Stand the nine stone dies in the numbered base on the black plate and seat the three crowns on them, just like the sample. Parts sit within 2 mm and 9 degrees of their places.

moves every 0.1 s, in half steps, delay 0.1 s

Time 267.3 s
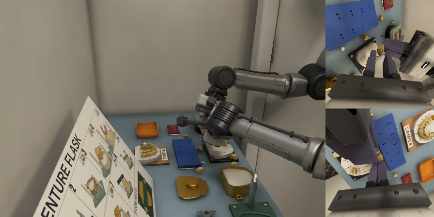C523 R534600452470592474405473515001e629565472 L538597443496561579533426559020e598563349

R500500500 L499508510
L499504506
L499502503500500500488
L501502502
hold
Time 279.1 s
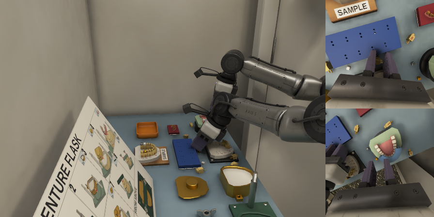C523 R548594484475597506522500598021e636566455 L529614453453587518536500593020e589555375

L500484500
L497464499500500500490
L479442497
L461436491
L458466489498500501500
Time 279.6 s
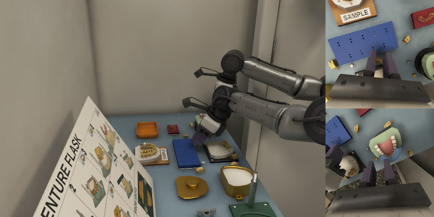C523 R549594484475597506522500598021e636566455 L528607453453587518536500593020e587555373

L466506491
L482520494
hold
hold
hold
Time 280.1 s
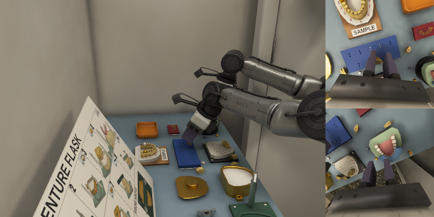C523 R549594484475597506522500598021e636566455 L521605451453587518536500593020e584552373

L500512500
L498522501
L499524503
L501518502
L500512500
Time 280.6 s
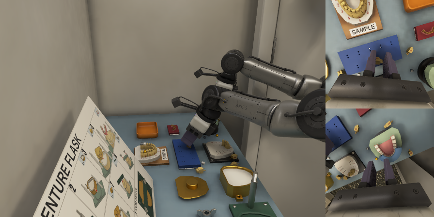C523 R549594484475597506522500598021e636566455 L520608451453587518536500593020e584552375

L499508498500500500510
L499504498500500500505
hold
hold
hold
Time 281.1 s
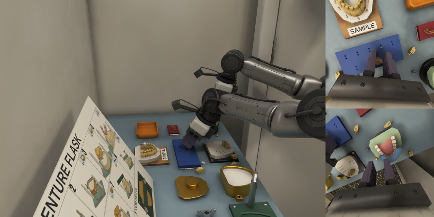C523 R548594484475597506522500598021e636566455 L520610451453587518536500593020e585552375

hold
L500498500
L500484500
L500470500499504498500
L498464497488522496503
L497464492474542493500
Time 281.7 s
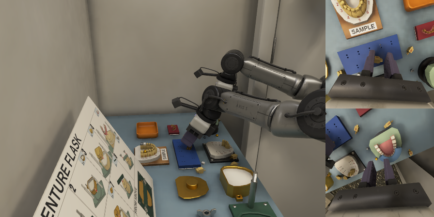C523 R549594484475597506522500598021e636566455 L520607451454587518537500593025e584552374

L498476489466558491500
L499490487462568488500e454462498
L500500486464572484500e455460504
L499502487469572484500
L499504487472574485500
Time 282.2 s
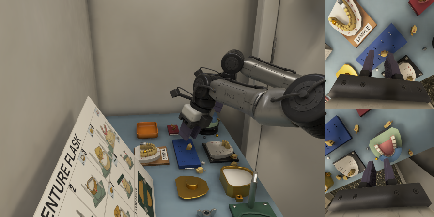C523 R549594484475597506522500598021e636566455 L520602448470595512579518559028e574544373

L499506487475576483500
L499508487478576480500
L499512487483576480500
L500518488486568481500
L501522490489556483500
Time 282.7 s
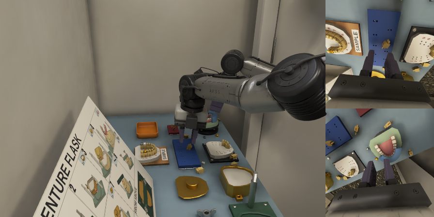C523 R548594484475597506522500598021e636566455 L520604444492600504599508491028e568536377

L501516494495534492500
hold
hold
hold
L501500502500500500484
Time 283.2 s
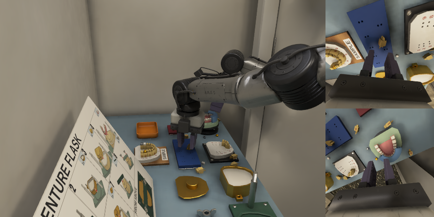C523 R549594483475597506522500598021e636566455 L520607443500600500593500464028e567534382

L501504502500498500500
L503510501499494498500
L503512501500492500500
L503512501500494500500
L502512499500496500500
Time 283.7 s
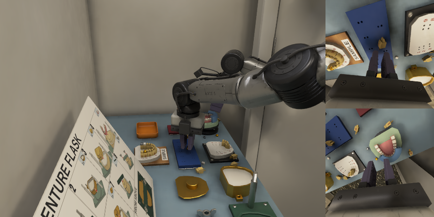C523 R548594484475597506522500598021e636566455 L520609443500600500595500468012e568534384

L500510500
L498510501
L498512501
L500512500
L502512499
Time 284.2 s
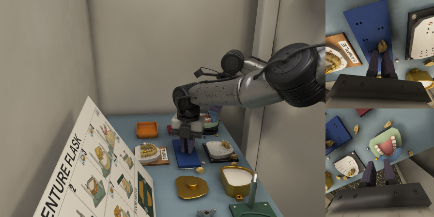C523 R548594484475597506522500598021e636566455 L520612443500600500595500469012e569534386

L500510500
L500508500
hold
hold
hold
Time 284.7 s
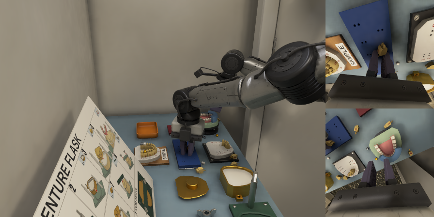C523 R548594484475597506522500598021e636566455 L520614443500600500595500469012e570533389

hold
hold
L500500500500500500488
hold
hold
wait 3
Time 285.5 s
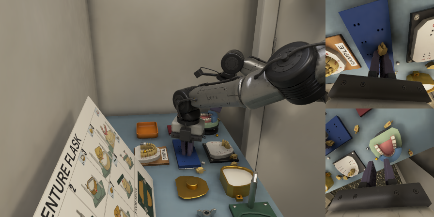C523 R548594484475597506522500598021e636566455 L520614443500600500595500469007e570533389

L500498500
L500482500
L500464500
L499446498
L499442498
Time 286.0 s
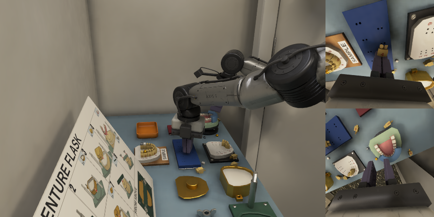C523 R549594484475597506522500598021e636566455 L521611443500600500595500469001e569534385

L498462501
hold
L501500502
hold
hold
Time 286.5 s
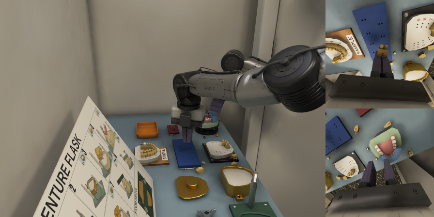C523 R548594484475597506522500598021e636566455 L520603443500600500595500469001e566534380

R500490500e500490500 L500490500e496486498
R500472500e500472500 L500472500e496470498
R498458501e500460500 L500458500e499458498
R498458501e500456500 L500458500e500456500
R500466500e500462500 L500466500e501462502
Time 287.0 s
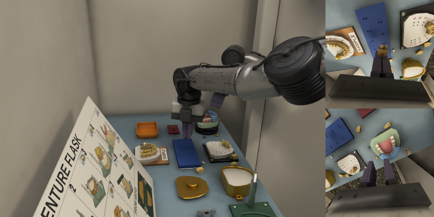C523 R548588484475597506522500598021e636561455 L520597443500600500595500469001e566528379

R502480499e502478499 L500480500e501478502
hold
hold
hold
hold
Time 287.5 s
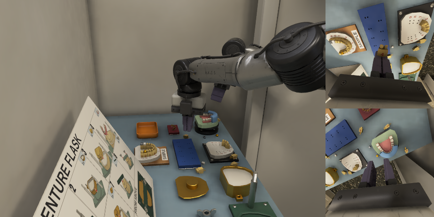C523 R549584484475597506522500598021e636556455 L521593443500600500595500469001e566523379

R492508468507490515500e532510506
R488518435512482528500e557514500
R492524423515482528500e560512486
R494518433512486523500
R495510461507490515500
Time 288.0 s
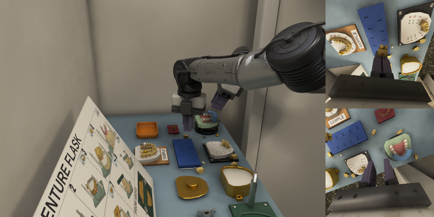C523 R547587471458590510512494599021e644558454 L521593443500600500595500469001e566523379

R497502488
hold
hold
hold
R509506504
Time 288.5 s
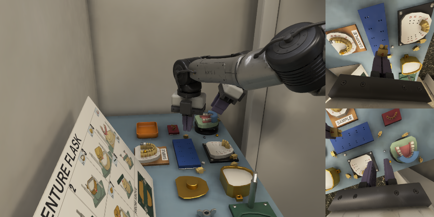C523 R546588468454588510509493599021e647559452 L520593443500600500595500469001e566523379

R528520511501500502500e535508523
R553534514505500504500e565512547
R571540515505498504500e583512561
R571538508e581506558
R552526503499498503500e559502541
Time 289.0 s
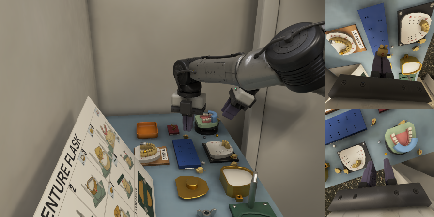C523 R556594471452587513509491599021e659561461 L520593443500600500595500469001e566523379

R525512499
R506504499498498501500
hold
hold
L511504495502496503500
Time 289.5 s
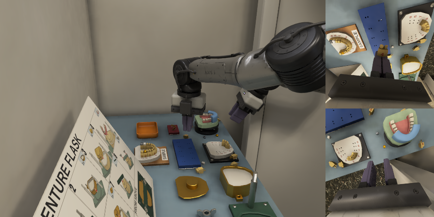C523 R563597471451586511508492599021e667561466 L520593443500600500595500469001e566523379

R495498496 L523506488506490510500
R474488476488500500500 L532510483515478521500
R447476457474502500500 L532510483525466532500
R435470449460504489500 L528508485531462535500
R438470447451502479500 L525506487534462535500
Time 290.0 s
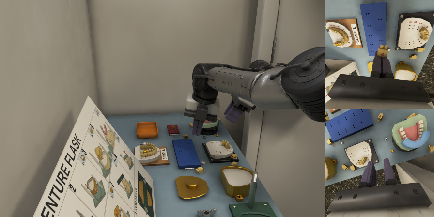C523 R556594465452588501509504600021e661561464 L527594440481598511597520489001e569532365

R446472451449502471500 L521506489537462533500
R453474454449502463500 L522504491542464533500
R458478455450502458500 L522504491543466532500
R461478456451502455500 L523502488544468529500
R466480457455500450500e398460507 L525502487547470527500
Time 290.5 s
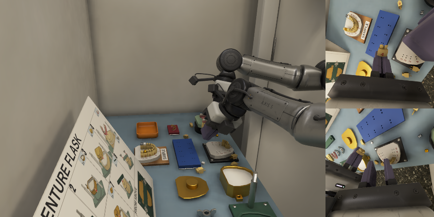C523 R543588453477590464518541590021e635556460 L532595437450581530586543528001e584545348

R471484457459500450500e405456529 L531504485549472526500
R482500459471500454500e426462529 L536506482543478523500
R493516462483502461500e446470512 L539508483531486516500
R501518476492502476500 L527506486517492508500
R501506490
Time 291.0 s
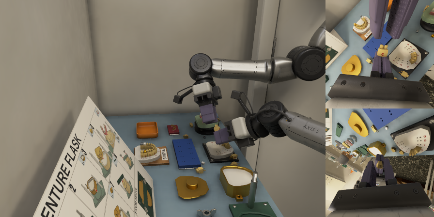C523 R537587441514576436541554573021e613546463 L542596433427553543566541563001e607556340

R498500501 L498500501501500502500
hold
hold
hold
hold
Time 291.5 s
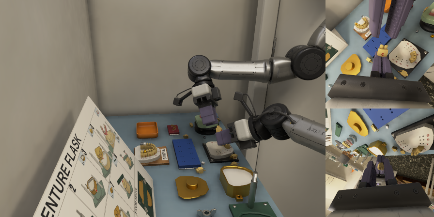C523 R537588441515575436542554573021e612546463 L542596432426552543565541564001e609556340

R503500498493472519500 L505508497503514486500
R507498496484444538500 L509516492505528471500
R506500491480434548500 L510518489504536462500
R507506489479438546500 L512514493504538457500
R512518481485454533500 L516516492506540456500
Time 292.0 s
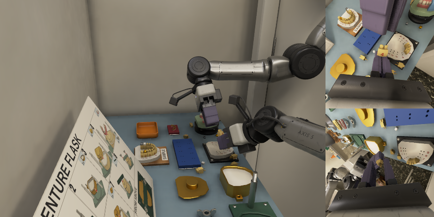C523 R539588439520573434497567574021e611546466 L544599431448563557583523550001e599551332

R512528474491474520500 L516516488505536459500
R508520479496488509500 L508510486503522475500
hold
R501500502500500500500
hold
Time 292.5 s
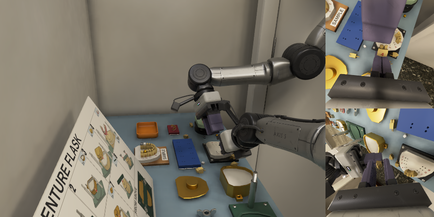C523 R541592435522572434475570567021e611546466 L546602429476570567595502533001e579537326

hold
R500498496511502503500
R503498493523502507500
R504498491527502509500
R504498491527502509500
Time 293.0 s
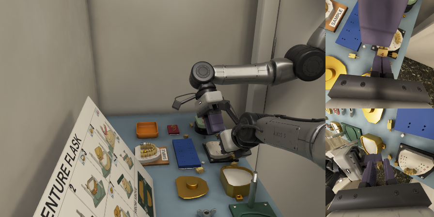C523 R541592434519579442474561574021e613547465 L546602429476570567595501532001e579537326

R500498493527502509500
R501500494526500507500
R503504493517500504500
R502510492
R502518492
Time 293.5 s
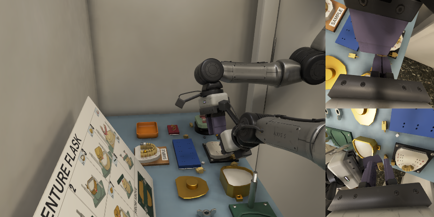C523 R541592432513590458471544585021e616549463 L546602429476570567595501532001e579537326

R502520492
R503516493
R503510493
R502506496
R501504497500500500487
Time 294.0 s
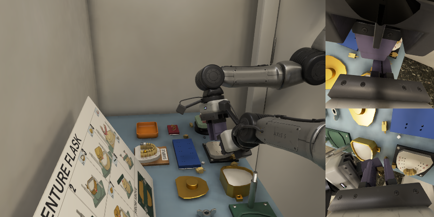C523 R542596431513590458471544585021e617549462 L546602429476570567595501532001e579537326

R501504497
hold
hold
hold
hold
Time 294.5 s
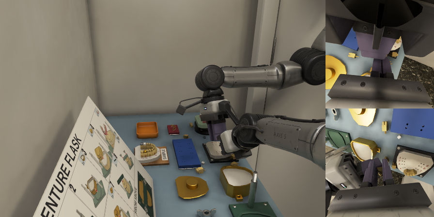C523 R542596431513590458471544585015e616549462 L546602429476570567595501532001e579537326

L499498503500500500510
L499498503500500500509
hold
L499496503
R502502499501498502500 L502492499
R505496511511488510500 L510482478
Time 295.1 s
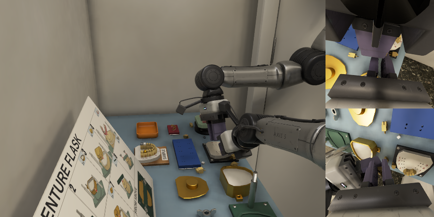C523 R542596431513590458471544585014e616549462 L547602429476570567595501532010e579537326

R508494524523476518500 L520466452
R514502529533462522500 L527446438
R518518529538454523500 L525428446e504464427
R521538534539454521500 L520432460
R525552536536458516500 L515448472
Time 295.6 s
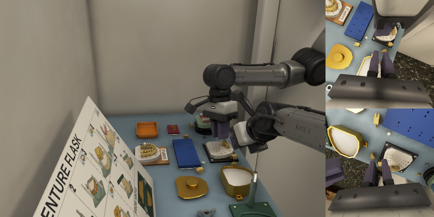C523 R545598437505599486440514579014e620551468 L552589417476570567595502533010e581532312

R525558529522474510500 L511472484
R519552519509490504500
R509532511
hold
hold
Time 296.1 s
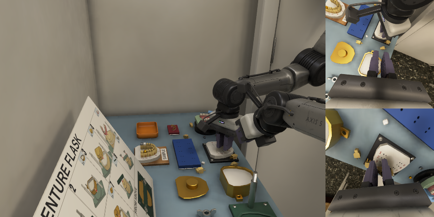C523 R550609443500600500428500569014e625553473 L554584414476570567595501532010e582529307

hold
hold
R500498500504500500500
R500498500511500498500
R500502500
R500506500
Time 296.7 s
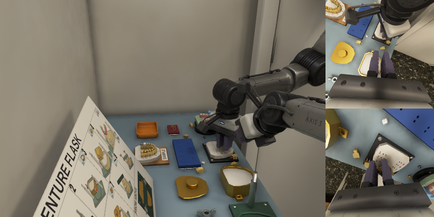C523 R549609443501600504428497569014e624552473 L554584414476570567595501532010e582529307

R501510502
R501514502
R501518502
R503520501
R503500501
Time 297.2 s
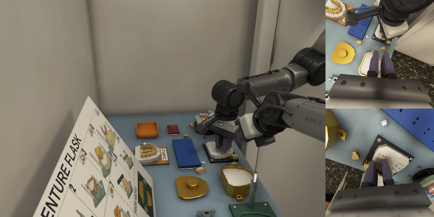C523 R549610443501600505428498569015e623552472 L554584414476570567595501532010e582529307

R506498501
hold
hold
hold
hold
hold
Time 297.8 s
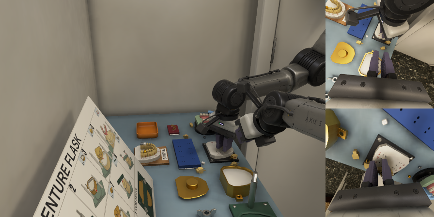C523 R549610443501600505428497569014e624552472 L554584414476570567595501532010e582529307

R503504501
R503506501
R503508501
R500508500
R501508502
hold
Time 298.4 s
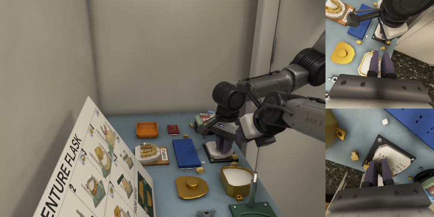C523 R549611443501600505428497569014e624552472 L554584414476570567595501532010e582529307

R500504500
R499506498
R500504500
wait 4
R500500500
hold
hold
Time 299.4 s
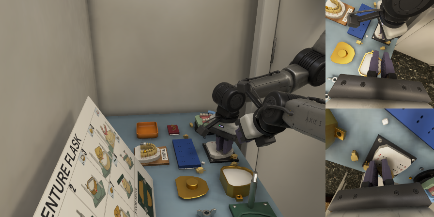C523 R550612443501600505428497569014e623552472 L554584414476570567595501532010e582529307

hold
R500500500500500500510
R500500500500500500505
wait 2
R500492500 L495504503498496497517
R499462506500506500500 L480522513494484483500
R496436517498518501500 L465538524490470469500
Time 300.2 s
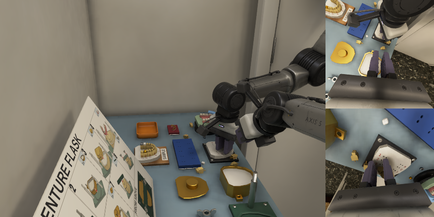C523 R550611443501600505428498569019e624552472 L553584414476571566594501533010e582529307

R491448546497548502500 L460540527485458457500
R488476568495570503503 L464538522482448452500
R491496572495564503500 L470534516479442454500
R493502561497544502500 L475532513478440457500
R494504536498522501500 L475530513476438461500e490516570
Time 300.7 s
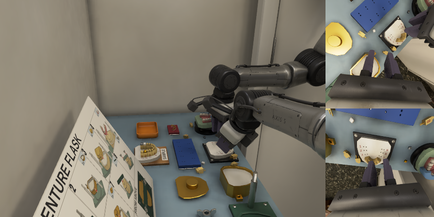C523 R548601453500600501458499591019e627553475 L545593420482585550573478564027e578535323

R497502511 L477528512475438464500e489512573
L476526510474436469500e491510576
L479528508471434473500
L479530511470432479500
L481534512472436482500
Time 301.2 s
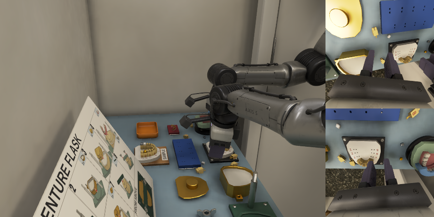C523 R547602459500600500472500596022e627553477 L538601423492597521517480597027e576538343

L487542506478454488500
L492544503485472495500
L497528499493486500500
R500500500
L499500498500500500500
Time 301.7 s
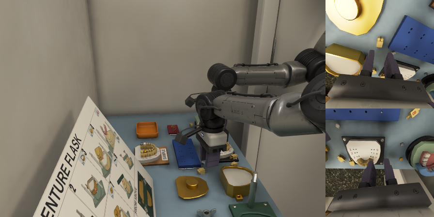C523 R547602460500600500472500596022e627553477 L535612425500600500472500596027e577540359

hold
hold
L510480496505486492500
L517464489511470484482
L521466485511458476500
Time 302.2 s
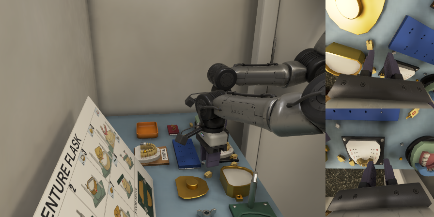C523 R547602460500600500471500596022e627553477 L536610424502600501468499595027e577540358

L520482487512456474500e510508475
L514506496507470481500e507506493
L506526499504486491500
L503524501
hold
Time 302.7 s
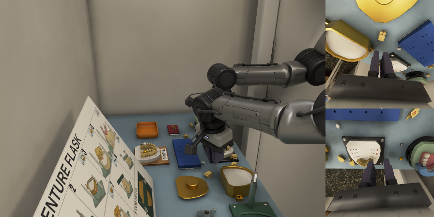C523 R547602460500600500471500596022e627553477 L540608422517598512442500582008e579542353

hold
hold
L499504498498506501500
L500508496498510501500
L500512496500508500500
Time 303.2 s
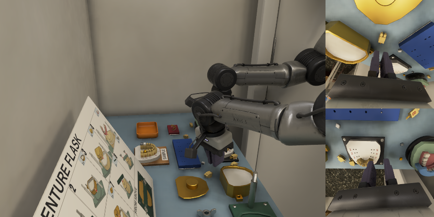C523 R547602460500600500471500596022e627553477 L540609422517598512443500582008e580542354

L501516497
L502520499
L500522500
L500518500
L500512500
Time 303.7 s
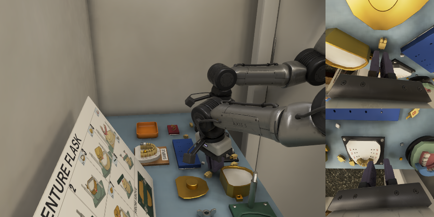C523 R547602460500600500471500596022e627553477 L540613421518598511446500584008e580542356

L500508500
L500506500500500500492
hold
hold
hold
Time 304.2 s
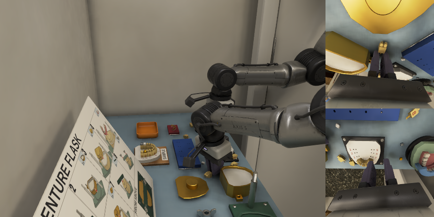C523 R547602460500600500471500596022e627553477 L540616421518598511446500584008e580542357

hold
hold
L500498500
L500486500
L500472500501504502500
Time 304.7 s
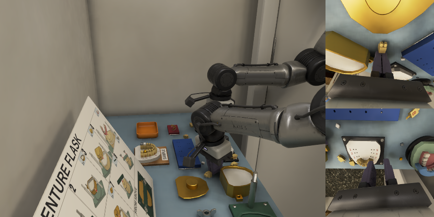C523 R547602460500600500471500596022e627553477 L540616421517598511446500584000e580542357

L499462506511520510500
L499460510522540520500
L501470513526554526500
L502482515527562532500
L502490518526564538500e498496459
